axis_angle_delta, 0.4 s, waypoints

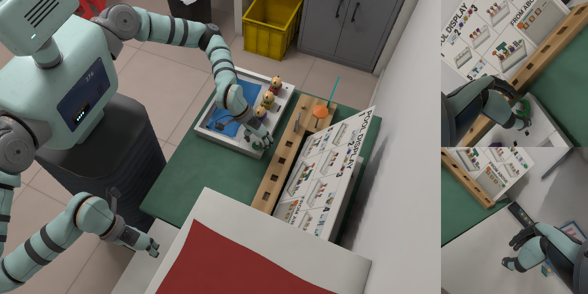R 424 -263 151, 0 0 -100, 100 0 0, 24, tips 12 21 104, 18 58 105, 4 58 105. L 539 190 56, 0 0 -100, -100 1 0, 49, tips 13 -8 105, 18 -70 105, 3 -70 106. Base. Camera 755 -372 1056, -27 43 -86, 90 44 -6

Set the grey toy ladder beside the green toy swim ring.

right position: 0.0 0.0 0.0; rotation: -0.20 -0.98 0.08 0.1; gripper: 2.5; thumb: 0.1 -0.1 0.0; index: 0.0 0.0 0.0; middle: 0.0 0.0 0.1
left position: 0.0 0.0 1.8; rotation: 0.76 0.50 -0.42 0.1; gripper: 4.9; thumb: 0.0 0.0 0.0; index: 0.0 0.0 0.0; middle: 0.0 -0.1 0.0
base: 0.0 0.0 0.0
